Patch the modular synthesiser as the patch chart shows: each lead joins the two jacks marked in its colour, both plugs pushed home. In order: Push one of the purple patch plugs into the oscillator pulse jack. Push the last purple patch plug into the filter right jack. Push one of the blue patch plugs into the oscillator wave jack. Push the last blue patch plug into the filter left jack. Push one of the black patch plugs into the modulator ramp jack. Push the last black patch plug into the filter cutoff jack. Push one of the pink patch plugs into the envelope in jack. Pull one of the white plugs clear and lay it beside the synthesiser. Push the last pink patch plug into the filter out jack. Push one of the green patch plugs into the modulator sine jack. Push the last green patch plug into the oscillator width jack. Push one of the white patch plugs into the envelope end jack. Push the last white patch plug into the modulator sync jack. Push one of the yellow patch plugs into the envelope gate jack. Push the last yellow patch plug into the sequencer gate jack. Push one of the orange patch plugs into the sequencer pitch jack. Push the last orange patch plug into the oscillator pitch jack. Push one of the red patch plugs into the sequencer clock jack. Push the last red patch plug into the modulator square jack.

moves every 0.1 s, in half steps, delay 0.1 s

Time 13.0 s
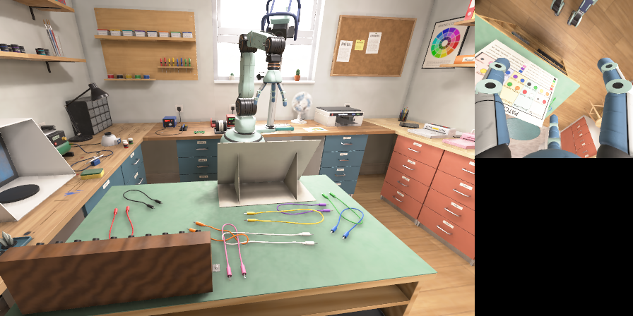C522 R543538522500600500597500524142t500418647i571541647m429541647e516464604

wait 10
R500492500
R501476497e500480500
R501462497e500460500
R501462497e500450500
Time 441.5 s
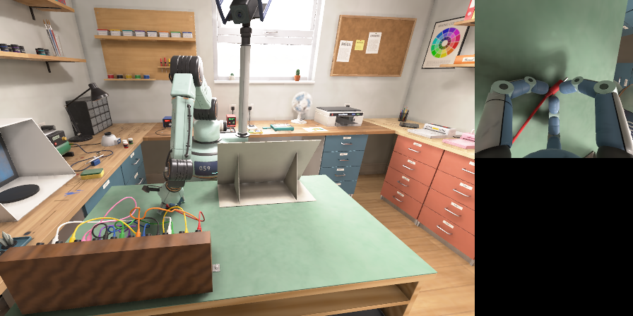C522 R429631431460583539530472591020t500483632i516509633m485509633e456504450

Rt500499501
Rm499499500
Rt500504501i495498500m504497500
hold
Rt500504501i495497500m504497500
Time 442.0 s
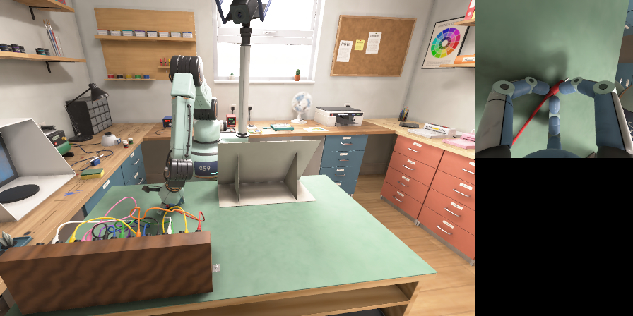C522 R429631431460583538530473591016t500484632i514508633m487509633e456503450

Rt500504501i496497500m504497500
Rt500504500i500499500m502498500
Rt500505500m500500499
Rt500501498i497498498m502498498
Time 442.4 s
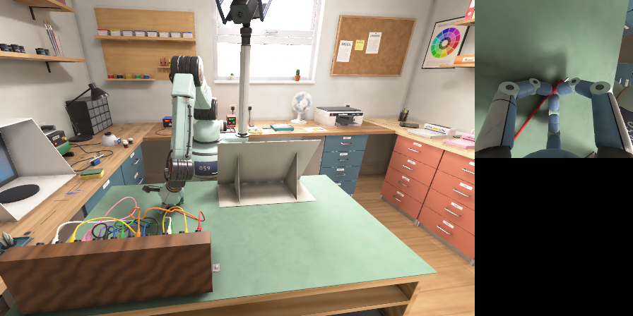C522 R430631431460583538530472591010t500488633i512507633m489507633e457504450

Rt500503497i494496496m505496496
hold
Ri495497498
Ri498499500
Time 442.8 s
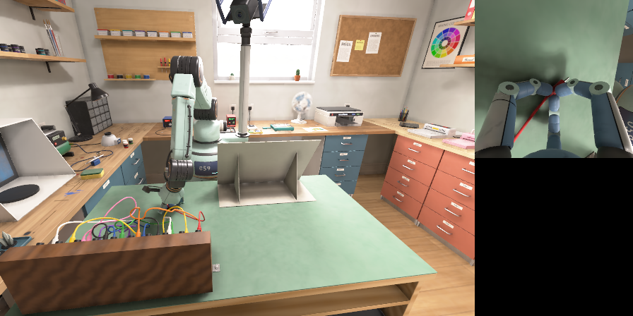C522 R430631431460583539530472591007t500489633i509505630m489507633e456504450

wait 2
R498486501498500501500
R498468501494504502500
R501452497484522509500t500503498i497498498m505497497
R504444492473544517500i498499499m504497498
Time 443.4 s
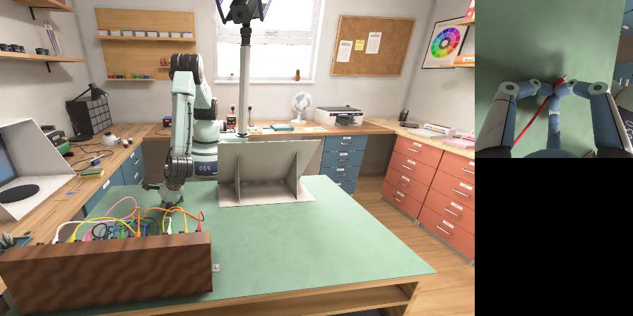C522 R429628431460584537531474591005t500489632i509505631m491506632e456501452

R505438487463558521500i497499499m504497497
R505436479459566521500t500504498i497498499m505496497
R507436475458568520500m506496496
R509438472458570520500t500505497i496498498
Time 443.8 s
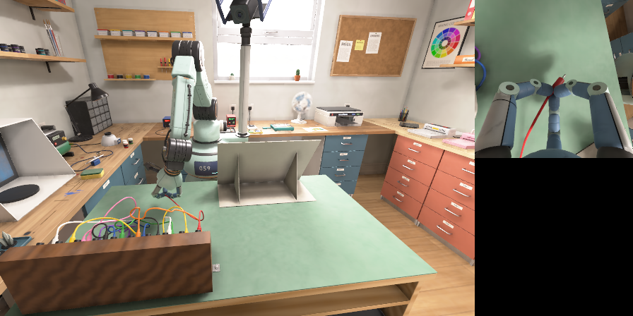C522 R431615428462587531567503575004t500489632i508504630m491506632e457490459

R510442469457570518500t500505497m506495495
R509444464457570515500
R511444460458572512500
R514448456456572511500
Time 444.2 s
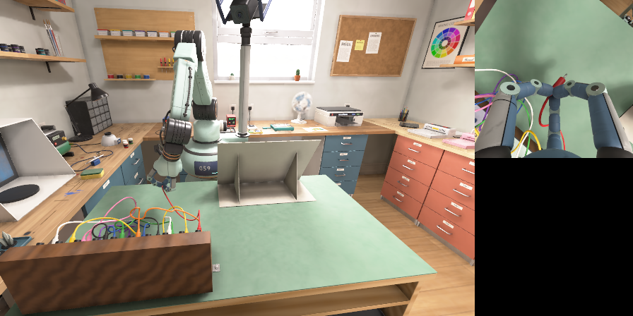C522 R433602421464591520592531525002t500490632i506503630m492506632e457481467

R514452454457572508500
R515456451457572505500
R514462446459572504500
R515464441460574501500
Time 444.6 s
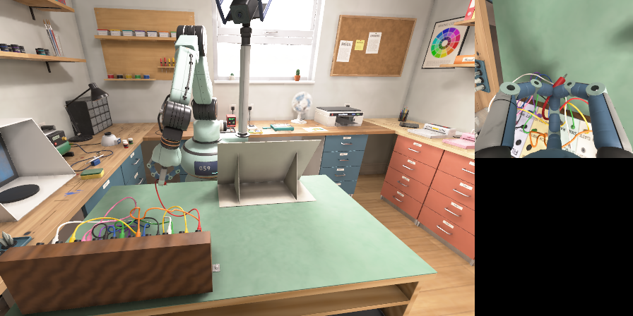C522 R436591411466594509586535464002t500490632i506503630m492506632e458477472

R515470438460574499500
R517476437461576496500
R516484435462576495500
R515492431464576493500
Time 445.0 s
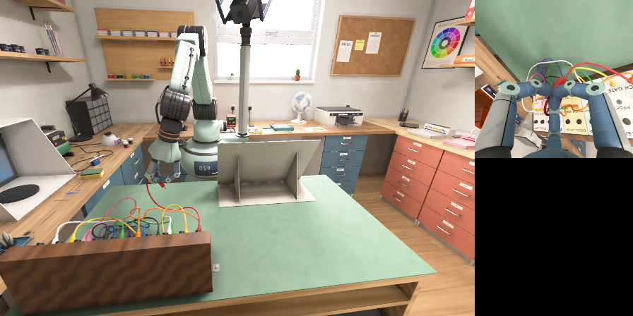C522 R440584397469595499551516416002t500490632i506503630m492506632e459478471

R515504431465576492500
R515514431466576490500
R515524434468578488500
R515532438470578489500
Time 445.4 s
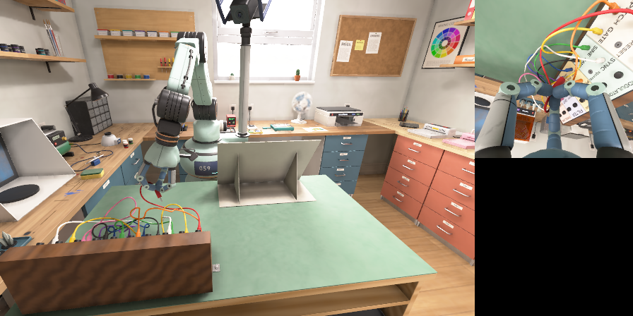C522 R443585382472596492496490401002t500490632i506503630m492506632e460484464

R512544448476570490500
R509552457480560489500
R505550472490536492500
R501540484498512497500
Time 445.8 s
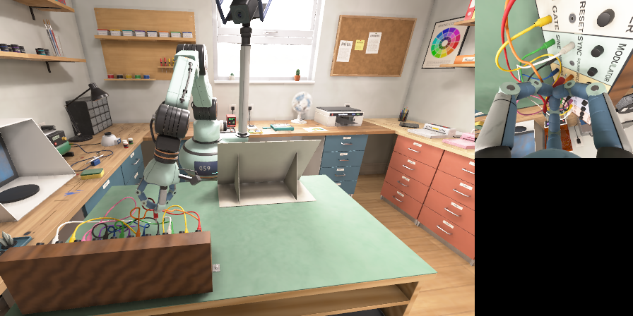C522 R446594370474596489445476420002t500490632i506503630m492506632e460495455

R500524493i498499499m505496496
Rt500503498i499500500m504496497
hold
hold
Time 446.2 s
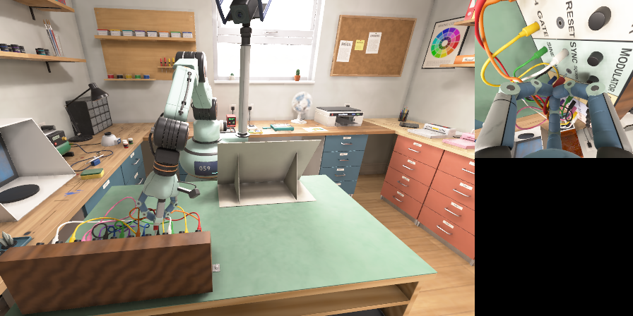C522 R446599368475596490441476423002t500490632i506503630m492506633e460500452

R498508494
R498516490500502500500
R499514491i500500501
Rt500502499i501500501m503497498
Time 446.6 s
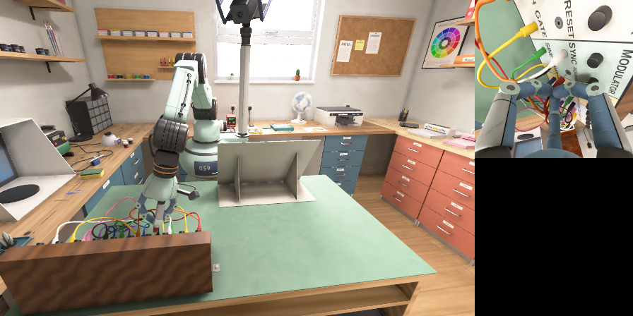C522 R446601367475596490440476423002t500490632i506503630m492506633e460502451

hold
Rt500503498i499500500m504496497
Rt500504497i498499499m505496496
R496502498
